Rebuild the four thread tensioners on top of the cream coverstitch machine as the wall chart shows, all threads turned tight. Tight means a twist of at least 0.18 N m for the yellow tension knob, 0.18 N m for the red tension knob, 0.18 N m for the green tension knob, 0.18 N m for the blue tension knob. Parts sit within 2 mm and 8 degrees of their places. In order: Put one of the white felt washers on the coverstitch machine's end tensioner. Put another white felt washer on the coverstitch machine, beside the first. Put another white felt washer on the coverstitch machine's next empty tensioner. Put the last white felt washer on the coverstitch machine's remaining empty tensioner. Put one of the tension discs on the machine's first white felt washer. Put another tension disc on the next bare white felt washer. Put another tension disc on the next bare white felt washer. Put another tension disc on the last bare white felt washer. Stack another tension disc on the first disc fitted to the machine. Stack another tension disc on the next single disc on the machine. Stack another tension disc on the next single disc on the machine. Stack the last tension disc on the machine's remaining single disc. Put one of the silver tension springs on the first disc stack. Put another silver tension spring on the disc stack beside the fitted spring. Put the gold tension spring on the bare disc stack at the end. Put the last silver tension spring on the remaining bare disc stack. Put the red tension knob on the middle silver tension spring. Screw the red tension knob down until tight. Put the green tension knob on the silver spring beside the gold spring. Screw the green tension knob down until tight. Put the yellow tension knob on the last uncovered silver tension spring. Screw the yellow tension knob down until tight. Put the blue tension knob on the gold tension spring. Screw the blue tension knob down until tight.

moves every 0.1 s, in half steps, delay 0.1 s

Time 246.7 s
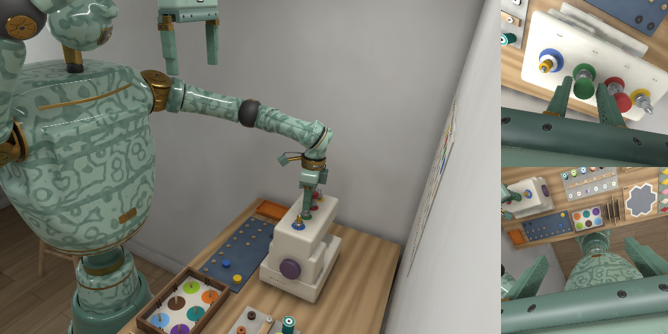C527 R476536418505600497450500413110e413510389 L549644469500600500530500595035e504593524

L494468501500496500500
L483442506500490500500
L462448516500480500500
L439472526500468502500
L427496529500462502500
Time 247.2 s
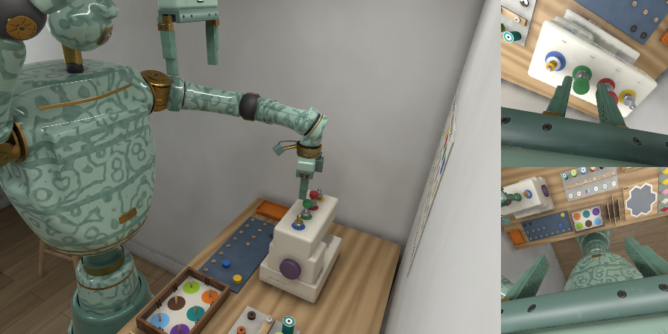C527 R476536417505600497450500413110e413510389 L544635470501600500520500598035e504588528

L423512524500460502500
L426526515500460502500
L429538507500460502500
L436550498500462502500
L442554492500462502500
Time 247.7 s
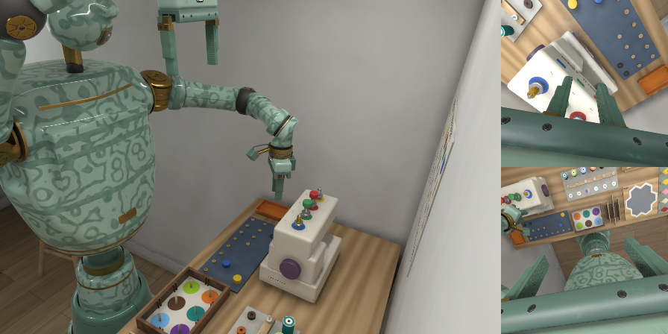C527 R475536418505600497450500413110e413510389 L525641475501600500484501599035e500588541

L445560486500462502500
L451562483500462502500
L456564479500462502500
L460564478500460502500
L464564474500462502500
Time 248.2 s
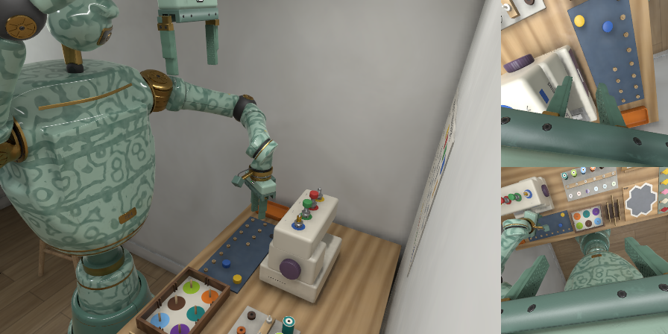C527 R475536418505600497450500413110e413510389 L512657470500600500451500587035e498594541

L469566473500462500500
L471568471500462500500
L473568471500460500500
L477568470500462500500
L479568468498462500500
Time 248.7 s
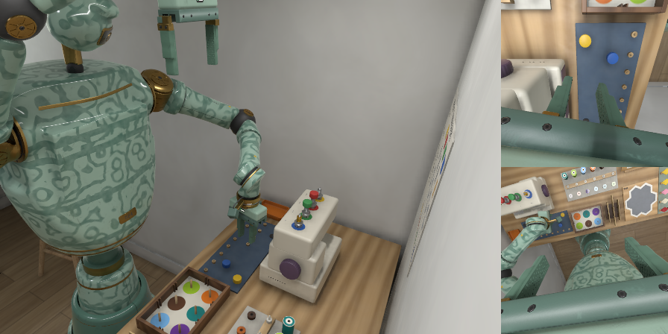C527 R476536418505600497450500413110e413510389 L504676463500600501423500564035e497604533

L479568468498462500500
L481568470500462500500
L484566474500462500500
L490562479498464500500
L493556487498472500500
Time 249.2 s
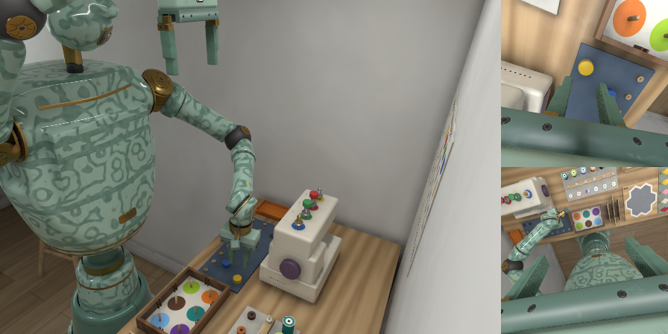C527 R476536417505600497450500413110e413510389 L500694455500600500406500534035e494616524

L495546493500482500500
L498526498
hold
hold
hold
hold
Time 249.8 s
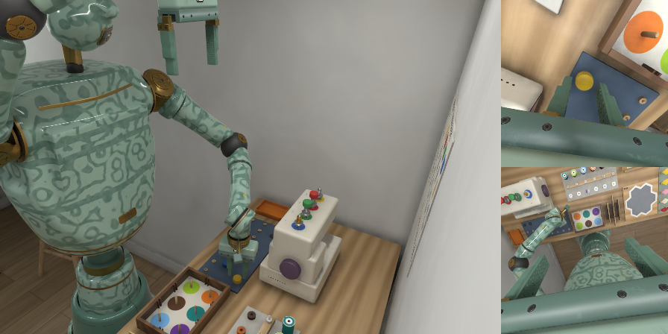C527 R475536418505600497450500413110e413510389 L499702454500600500403500523035e491621520

L500512502
L500526504
L500530502
L500528500
L500522500
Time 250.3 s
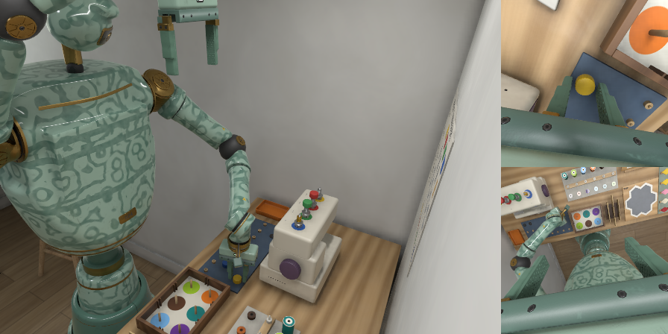C527 R476536418505600497450500413110e413510389 L499707455500600500403500524035e490622519

L500514500
L500506500
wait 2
L498500500
L498498500500500500485
hold
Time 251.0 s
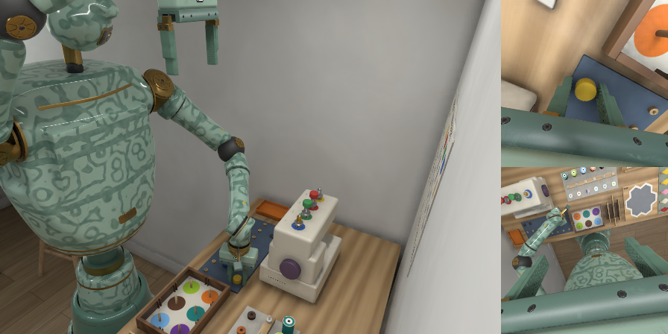C527 R475536418505600497450500413110e413510389 L499710455500600500403500524035e489624518

hold
hold
L500498500498500500492
hold
L500494502
L501468506
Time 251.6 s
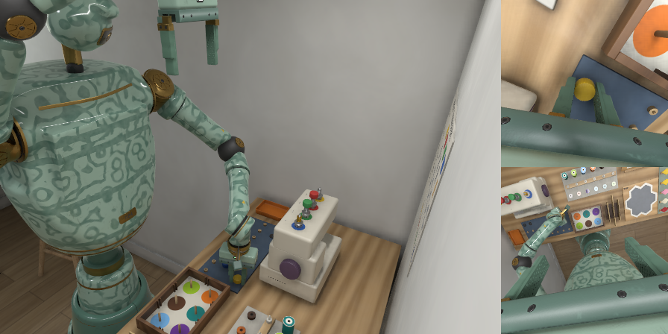C527 R476536418505600497450500413110e413510389 L499709454500600500403500524027e489624519

L507438513502496500500
L515420530502484500500
L523416547500472500500
L531414555500466502500
L532416560502462502500
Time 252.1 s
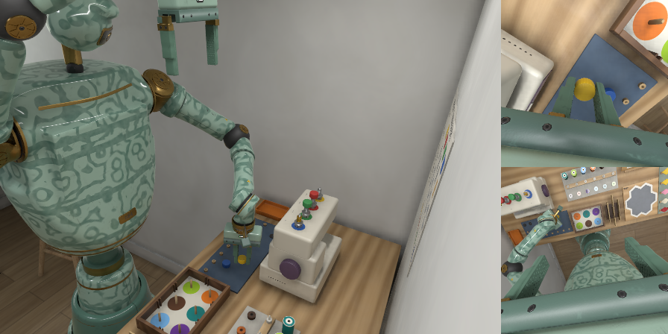C527 R476536417505600497450500413110e413510389 L503692462501600499400501510027e493616528

L534418560502462502500
L534416560500462502500
L536418560502462502500
L540418558502462500500
L545420557502462500500
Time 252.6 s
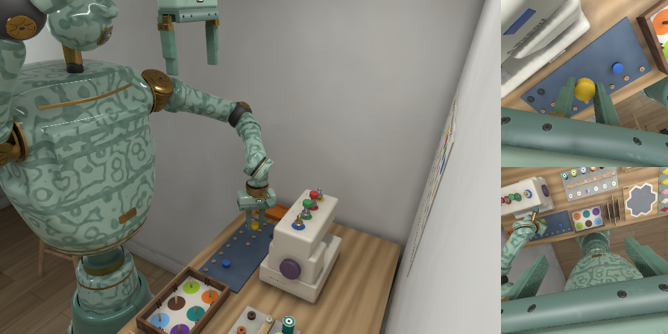C527 R475536418505600497450500413110e413510389 L514668479500600500404500472027e494599546

L549420553500462500500
L553422550500462502500
L559426548500462502500
L566430545502462500500
L572432541502462500500
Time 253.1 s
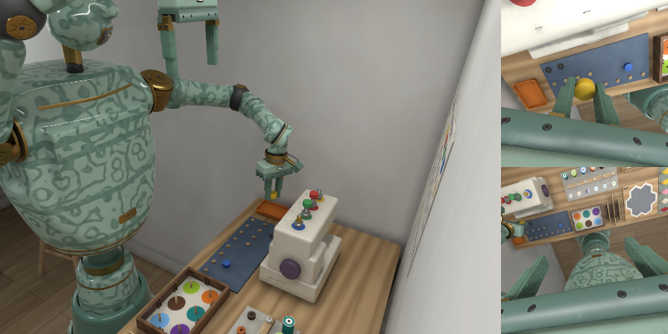C527 R475536418505600497450500413110e413510389 L527649491500600499417500443027e493589553

L577436534500464500500
L584444529500464498500
L591458513502462498500
L597472496500464498500
L592496481500470498500
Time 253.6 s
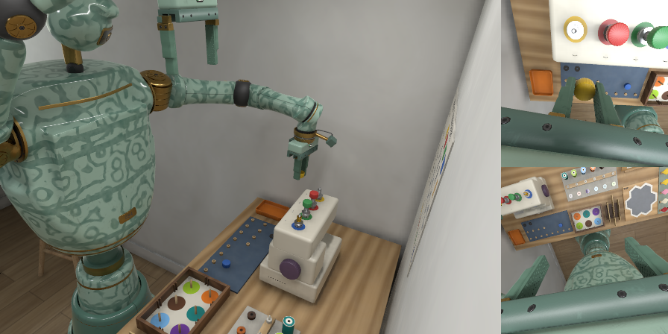C527 R475536418505600497450500413110e413510389 L549635498499600500442499419027e496583549

L577518476500480498500
L548532483502490498500
L521536492
L504524498
L500508498
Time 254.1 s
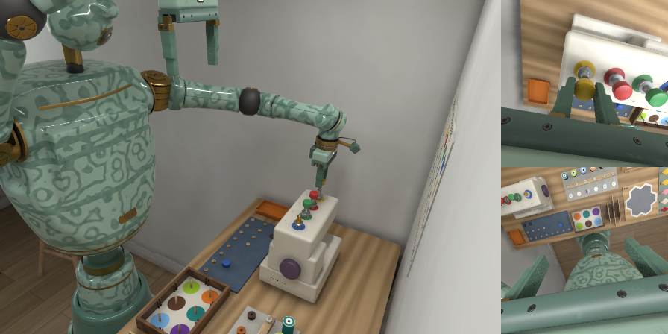C527 R476536417505600497450500413110e413510389 L563641494499600500452500412027e503586534

hold
hold
L498502500
L498504500
L498506500
L498510500
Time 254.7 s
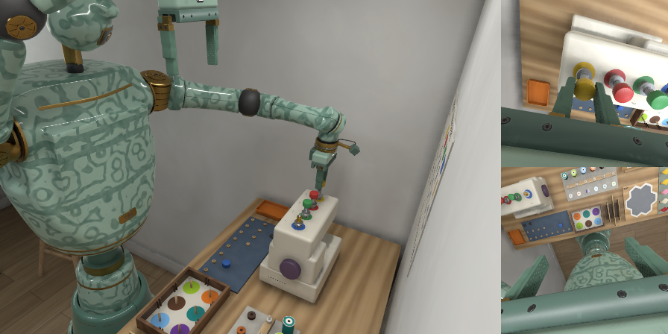C527 R476536418505600497450500413110e413510389 L563642494500600500452500412027e503587534

L498512500
L498510500
L500510500
L498504500498500500500
hold
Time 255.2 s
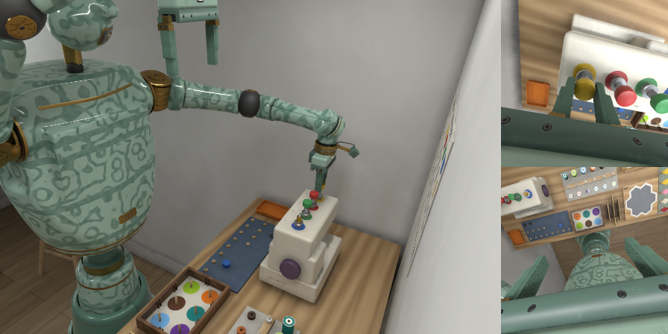C527 R476536418505600497450500413110e413510389 L563644494500600501452501412027e503588534

hold
L498504498500546500490
L498504498500592500500
L498504498500610500500
L498504498500614500500
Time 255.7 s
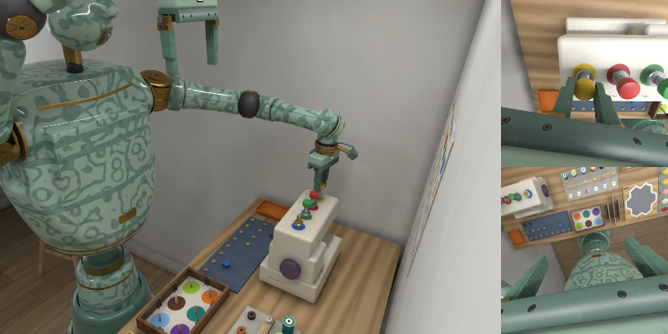C527 R475536418505600497450500413110e413510389 L563644494500600500427500431027e503588534

L498504498500614498500e500504500
L498504498500616498500
L498502498500614498500
L498502498500614498500
L498502498500616498500
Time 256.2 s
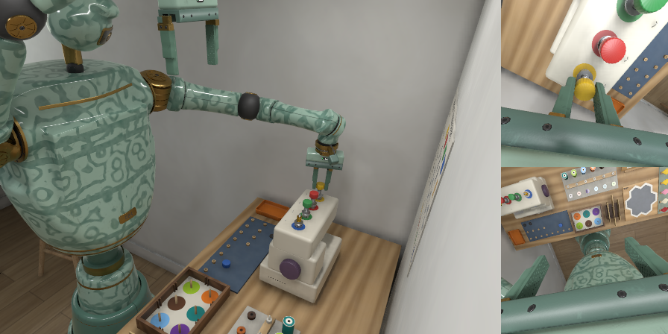C527 R476536418505600497450500413110e413510389 L563644494500600500404500527027e502590533

L498502498500616496500
L496502498498614496500
L496502498498614498500
L496502498498614498500
L496502500498614498500
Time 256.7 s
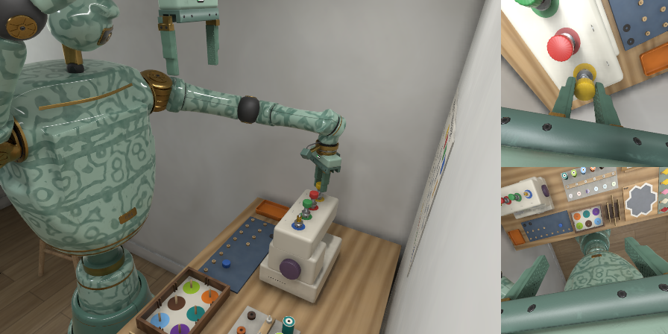C527 R476536418505600497450500413110e413510389 L563644494500600501474499596027e502593532

L496502500498616498500
L496502500498614498500
L496502500500614498500
L496502500500606498500
L496502500500570500500
